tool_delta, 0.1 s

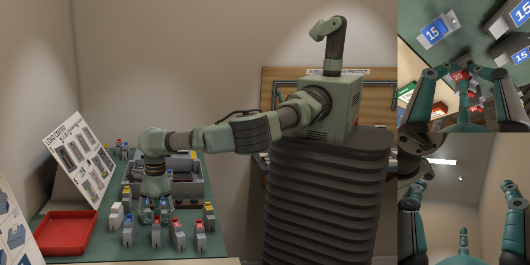R 440 259 1512, -8 -99 -13, -51 -7 85, 142, tips 0 -82 147, 71 41 147, -71 41 147. L -120 536 900, 0 100 0, -5 0 100, 24, tips 0 19 146, 17 -10 146, -18 -10 146. Base. Camera 604, 0 29 96, 100 -1 0

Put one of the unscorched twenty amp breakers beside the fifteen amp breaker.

R500500500t500500500i500500500m500500500 L501500499500500500484t500487494i482509490m518510490 B500500500
